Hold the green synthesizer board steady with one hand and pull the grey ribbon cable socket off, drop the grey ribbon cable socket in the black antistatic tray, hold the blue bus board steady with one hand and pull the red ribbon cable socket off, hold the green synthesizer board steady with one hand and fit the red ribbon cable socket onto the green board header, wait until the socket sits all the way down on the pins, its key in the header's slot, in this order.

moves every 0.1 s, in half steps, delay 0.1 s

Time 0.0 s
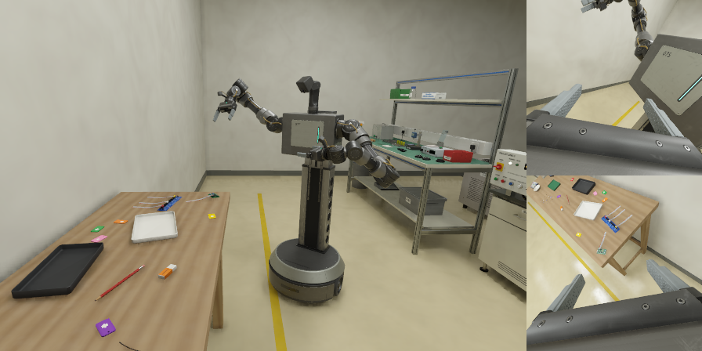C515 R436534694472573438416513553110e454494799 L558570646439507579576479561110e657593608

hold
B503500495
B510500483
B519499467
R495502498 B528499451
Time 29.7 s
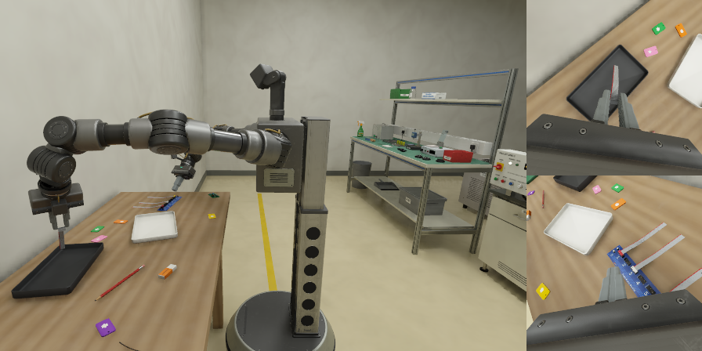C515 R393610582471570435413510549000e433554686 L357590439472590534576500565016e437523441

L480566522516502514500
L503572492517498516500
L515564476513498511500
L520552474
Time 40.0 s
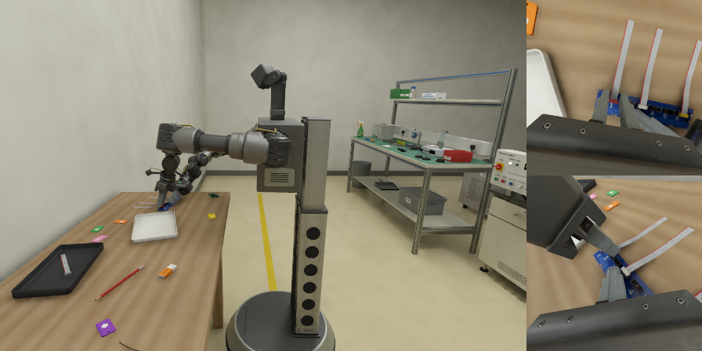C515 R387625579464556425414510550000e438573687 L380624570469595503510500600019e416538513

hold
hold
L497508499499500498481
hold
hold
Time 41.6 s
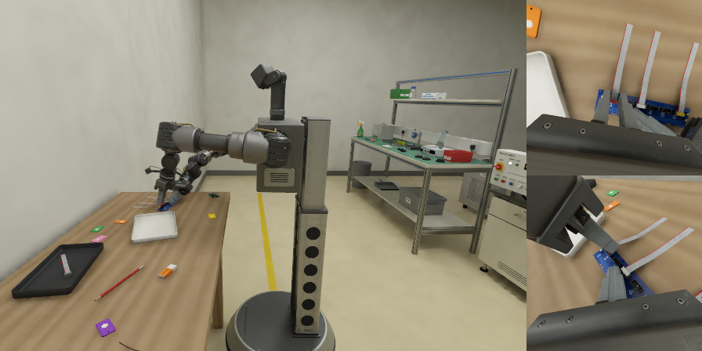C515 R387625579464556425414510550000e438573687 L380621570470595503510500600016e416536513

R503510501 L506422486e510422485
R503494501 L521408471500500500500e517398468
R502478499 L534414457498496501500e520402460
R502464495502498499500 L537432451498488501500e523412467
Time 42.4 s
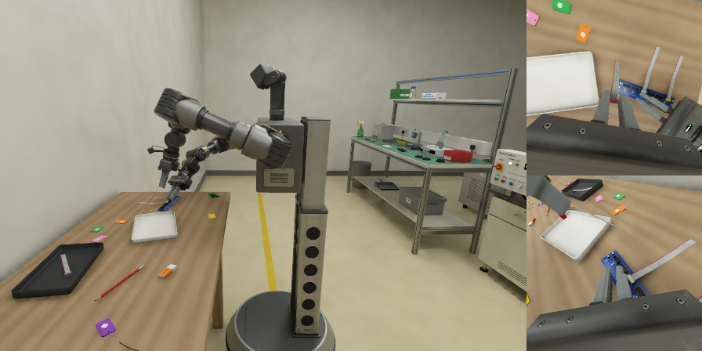C515 R388619577469558424410509543014e436568686 L388596558467594497496501600016e422508506

R505486466498460513507 L523494463496460505500e520466526
R506486465498460513500 L525494462495460507500e518472526
R507484467498462513505 L526494464495460507500e515476524
R507486467498462513500 L527496465494460505500e519472528
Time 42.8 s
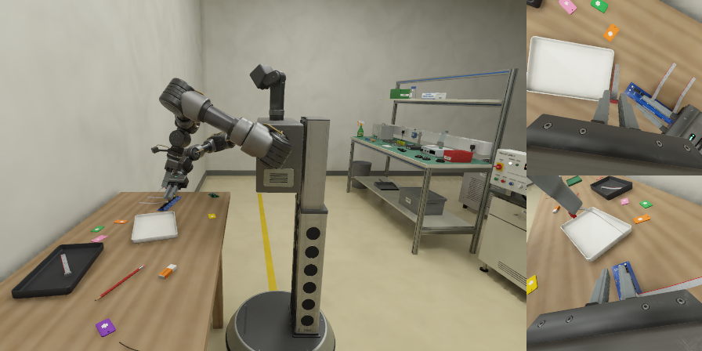C515 R389616570486554417402501518017e431566680 L393595551465593485469503595016e426500510

R505486466498462513506 L526496464494458505500e519474528
R506488468498462513500 L528496463494460505500e514484522
R507486467498462513505 L528496463497460506500e513486520
R507486467498462513500 L528496463497460506500e518480522
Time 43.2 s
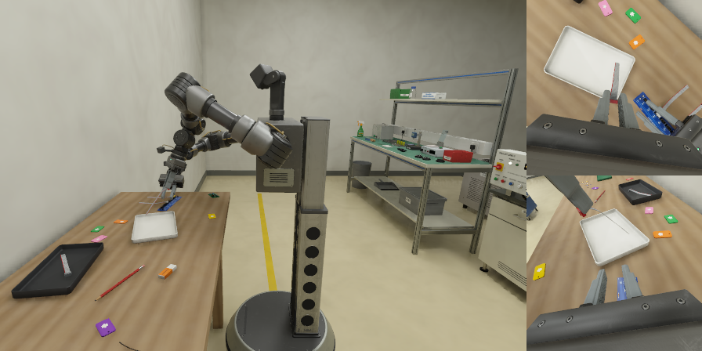C515 R390613564504552415401493491028e426562673 L398594544467590473444505582016e429496515

R507486467499462512506 L527494465497460506500e516484521
R507488469499462512500 L529494465494460505500e507494514
R506484468498462513505 L529494465494458505500e502498508
R506488468498462513500 L529498465496460505500e509490513
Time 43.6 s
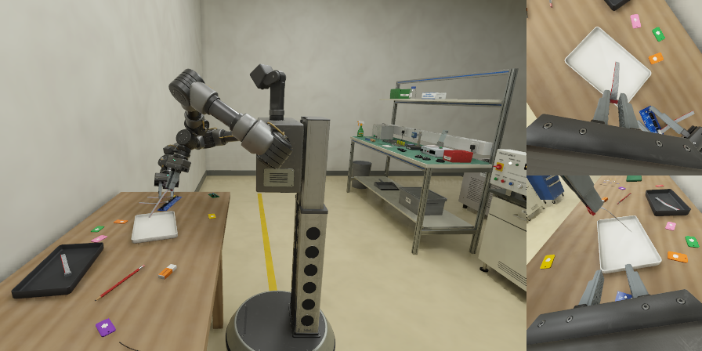C515 R391610557521552418407484466039e420557662 L403593537472588462423503564016e432492518

R506488468498462513505 L527496465497460506500e515484515
R505488470498462513500 L528494467497464506500
R507488471498462513506 L523494474496470505500
R505488470498462513500 L516498483496478502500
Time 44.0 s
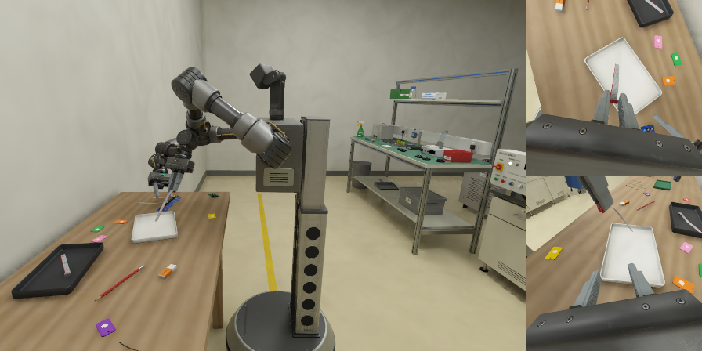C515 R392607551540553425423475441055e414548644 L409592530481586452408501538016e434490519

R504488469499462512505 L508500489498488501500
R503488471499462512500
R505488470498462513506
R506488472498462513500e506470413 L503500501500500500500
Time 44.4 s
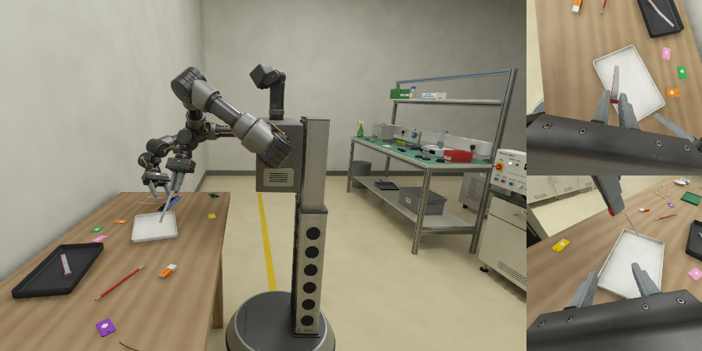C515 R393605545553556437443469424066e413541625 L411592528484585450405500531016e434491519

R503488476498466513500e508476426
R502492483500474509500e507486444
R502496490498484505500e506498463
Re502502483
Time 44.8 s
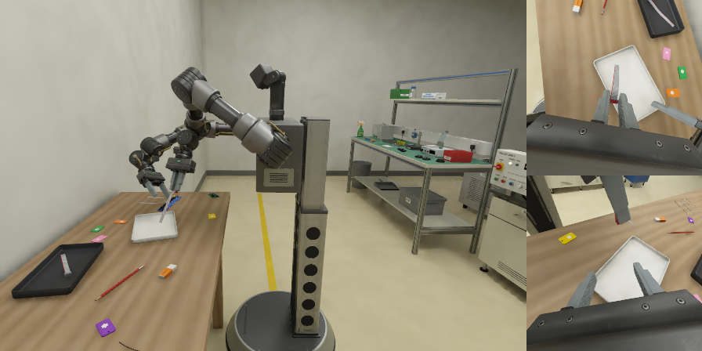C515 R394603541561560449463464414066e414538613 L411592528484585450405500531016e434491519

R502500499500498500503 L500500500
hold
hold
hold
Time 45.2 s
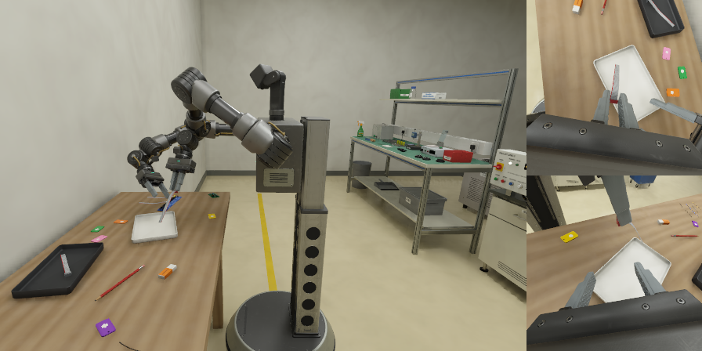C515 R394603540562560450465464414069e414538612 L411592528484585450405500531016e434491519

L500500500
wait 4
L504498500
hold
hold
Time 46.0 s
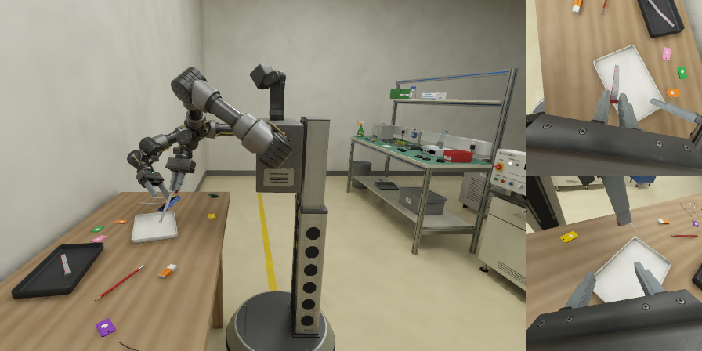C515 R394603540562560450465464414069e414538612 L411592528484585450405500531016e434491519

hold
B500500499
B499500492
B497500480
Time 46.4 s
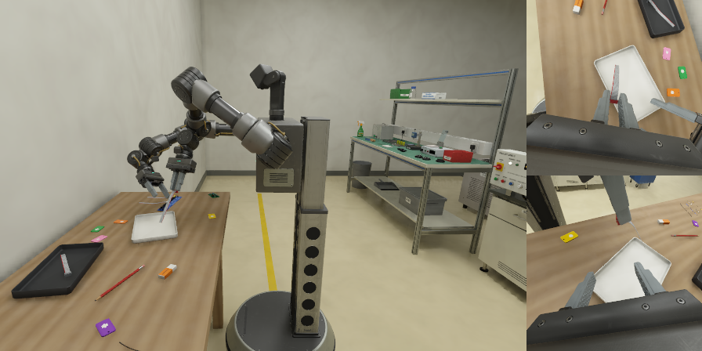C515 R394603541562560450465464414069e414538612 L411592528484585450405500531016e434490519

R499498503 B495500466
L503498505 B493500454
B491500443
R502500504 B489501434
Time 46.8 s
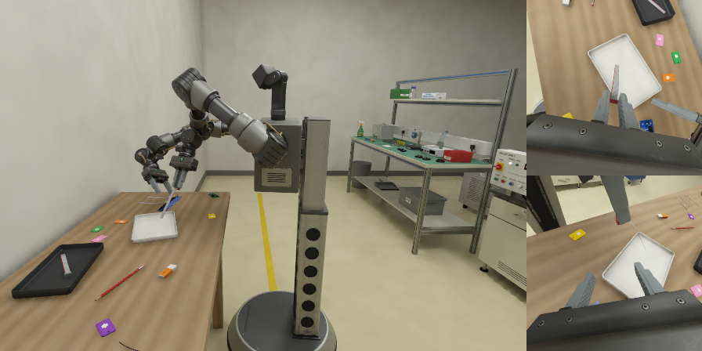C515 R394603554557560444456464418069e420538621 L411592540479585452409500541016e432490527

L501500502 B488501426
B488501420
R503498501 B487501419
B487501419
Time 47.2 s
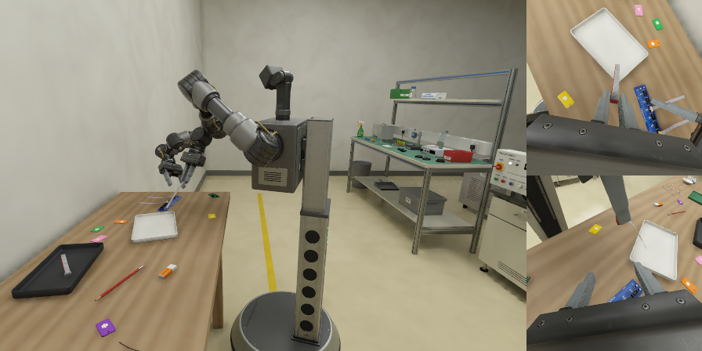C515 R401603586541560432437464431069e445538646 L414592568468585458421501562016e432491552

B487501421
B488501425
B489501432
B491501442
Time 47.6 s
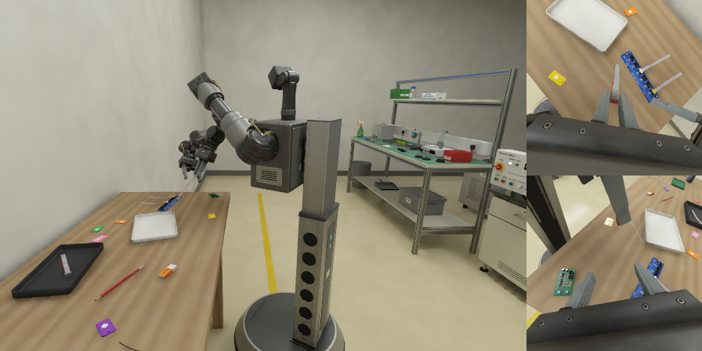C515 R412603609528560425425464444069e464538658 L421592589460585465434501575016e435491568

B493500452
L498500496 B495500465
R498500496 B497500479
B498500490
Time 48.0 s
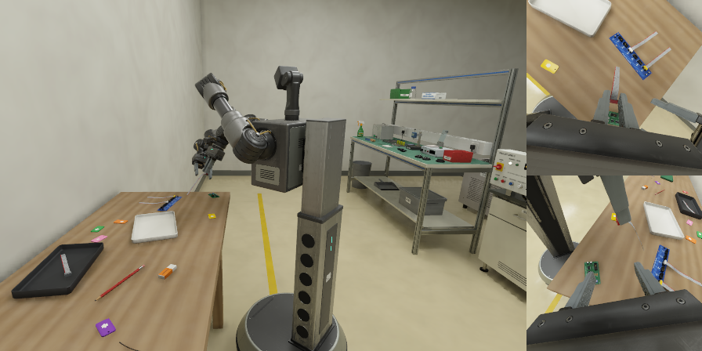C515 R422603623517560422419464454069e482538667 L428592602456585470445500583016e440491581

R497500495 L498500496
hold
hold
hold
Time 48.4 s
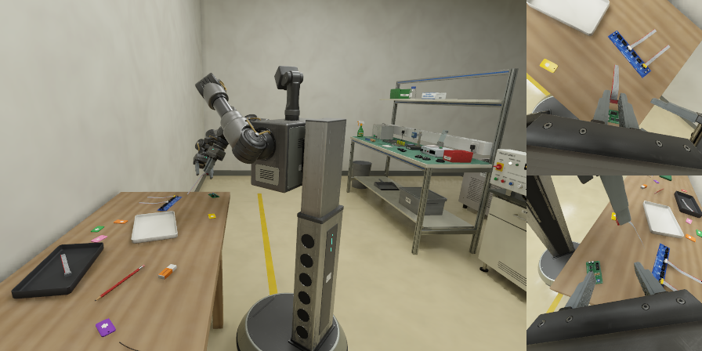C515 R422603623517560422419464454069e483538666 L428592602456585471445500584016e440490581

hold
R503508494497500499500 L498506501501500497500
R506520486495500498500 L494516501504500495500
R511542474490502498500 L488534504508500489500
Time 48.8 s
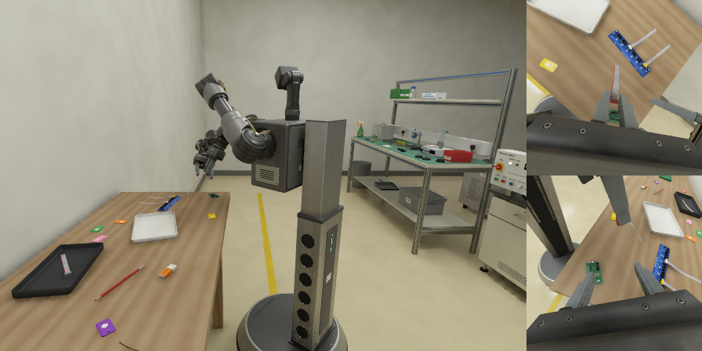C515 R423604622517559421418464455069e483539666 L428592602457586471445501584016e440491581

R515558465485502497500 L488548507510500485500
R519568463483502498500 L496560514511500483500
R516566467483502498500 L508566519512502485500
R513552477 L519566524512502485500
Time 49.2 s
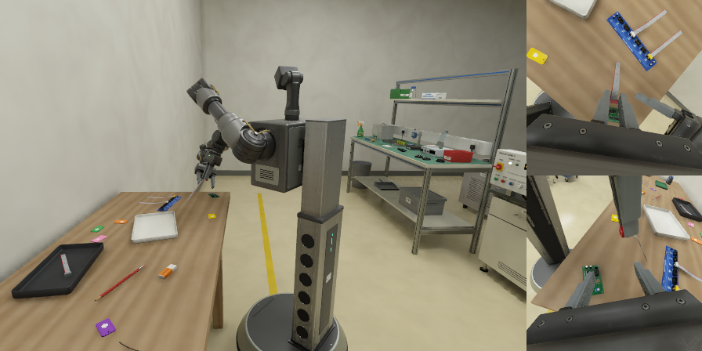C515 R425615616517551416417461459069e483548667 L427602604466591477445500584016e432496579

R506538490 L526562523510500485500
R501526497 L522552520508500489500e489536513
R500522500 L518544518
R502520499 L511538517504502498500
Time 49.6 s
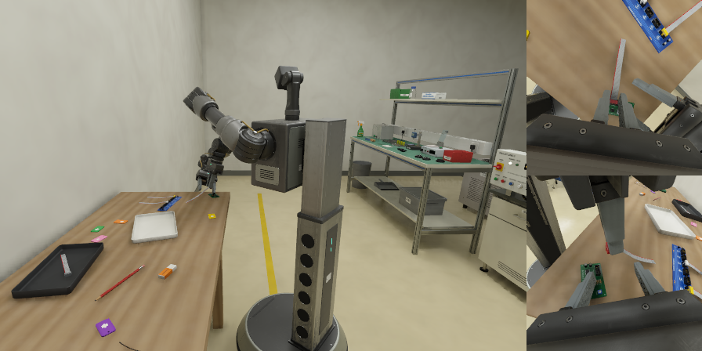C515 R427621614518548414417460461068e483556666 L431615608473595483446500584016e427507582

L507538517502500499500
R499520498 L503532514
L501524511
L501512506
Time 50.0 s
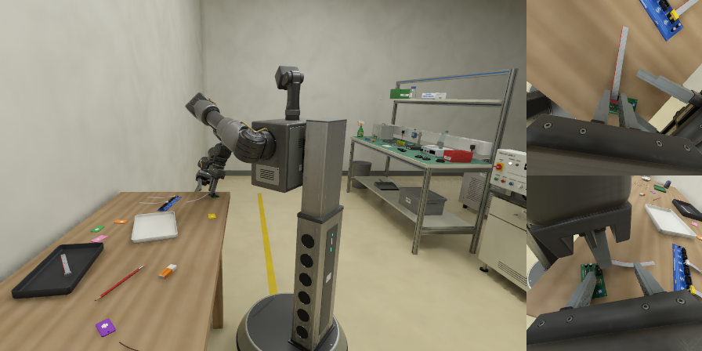C515 R427621614518547414417461461067e483557666 L433620611474595484446499584016e427511585

hold
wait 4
L495500503
hold
hold
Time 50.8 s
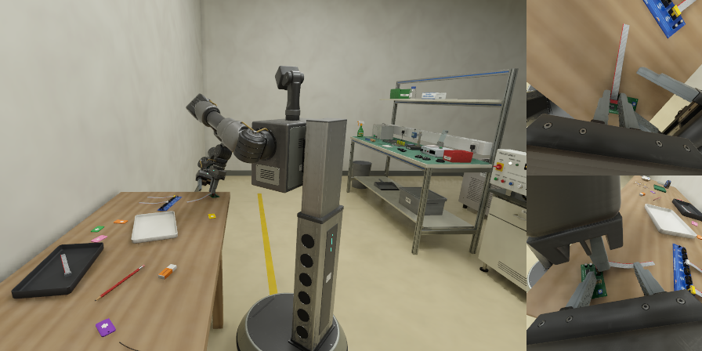C515 R427621614518547414416461461067e483557665 L433621611474595484446499584016e428513586

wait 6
L496506502
L496510505
L496510505499502498500
L497510504
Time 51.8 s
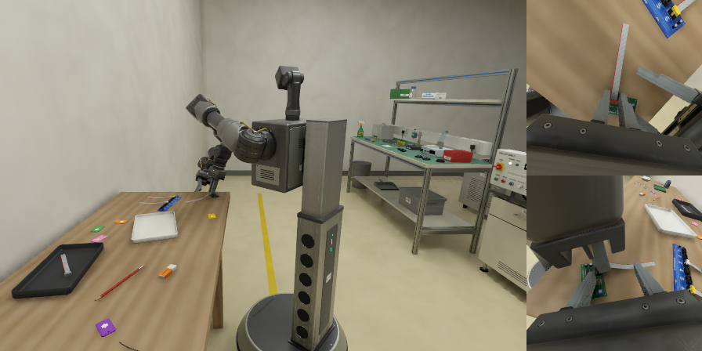C515 R427621614518547414416461461067e483557665 L432622612474595484446499584016e428513586

L498512501
L498514501e495518503
L498514501e488524499
L498516501e485526497
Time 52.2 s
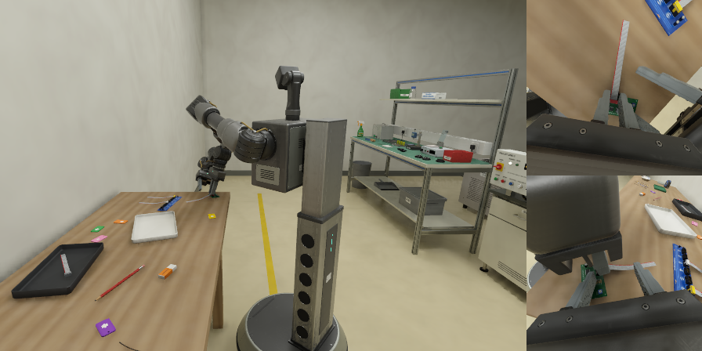C515 R427621614518548414416461461067e483557665 L432623612474595484446500584016e427515586

L498516501
hold
hold
hold
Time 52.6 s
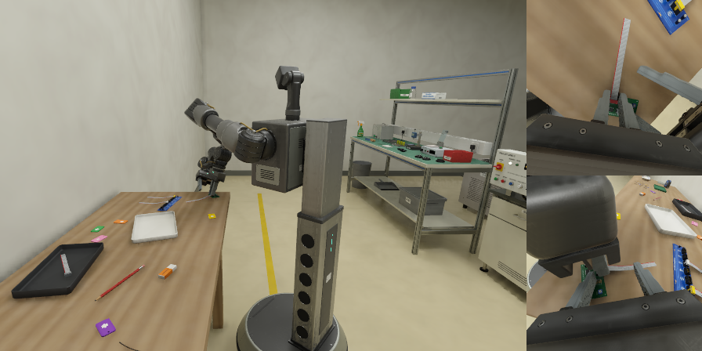C515 R427621614518548414417461461067e483557665 L432624612474595484446500584016e425518586

L496512502
L496516502
L496518502
L496520502
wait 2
L498514501
L498508501
L498502501
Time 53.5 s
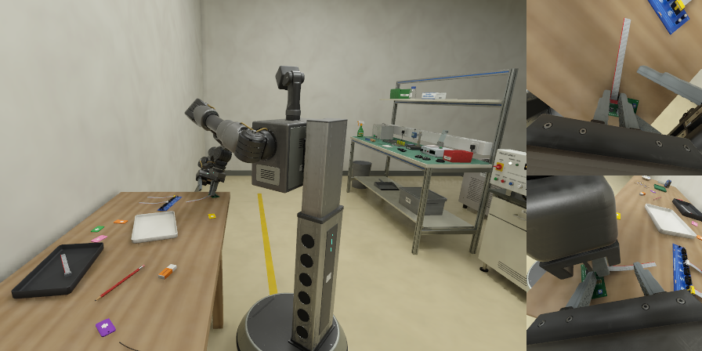C515 R427621614518548414417461461067e483557665 L432625612473595483446500584016e426518586

L498496501
hold
hold
L496498502
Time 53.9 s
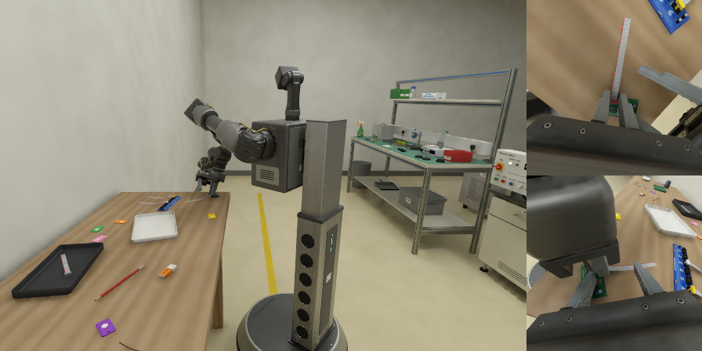C515 R427621614518547414416462461068e483557665 L432625612474595484446500584016e425518586

L496500502500500500515
L496502502500500500507
hold
L498502501
